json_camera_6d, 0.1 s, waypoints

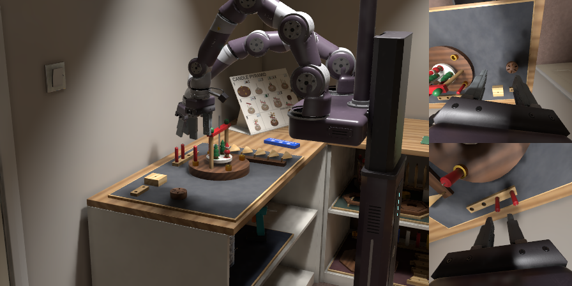R -124 -43 2247, -25 85 46, -63 22 -74, 31. L -47 -32 1886, 0 96 29, -65 21 -73, 57. Base. Camera 728, 0 -96 -28
{"right": {"position": [-0.124, -0.043, 2.247], "rotation": [0.737, 0.473, -0.483, -0.630, 0.221, -0.744], "gripper": 0.031}, "left": {"position": [-0.047, -0.032, 1.886], "rotation": [0.758, 0.190, -0.624, -0.653, 0.213, -0.727], "gripper": 0.057}, "base": [0.000, 0.000, 0.000]}

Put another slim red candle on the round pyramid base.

{"right": {"position": [-0.128, -0.026, 2.263], "rotation": [0.717, 0.499, -0.487, -0.647, 0.216, -0.731], "gripper": 0.031}, "left": {"position": [-0.046, -0.032, 1.885], "rotation": [0.758, 0.191, -0.624, -0.653, 0.213, -0.727], "gripper": 0.057}, "base": [0.000, 0.000, 0.000]}
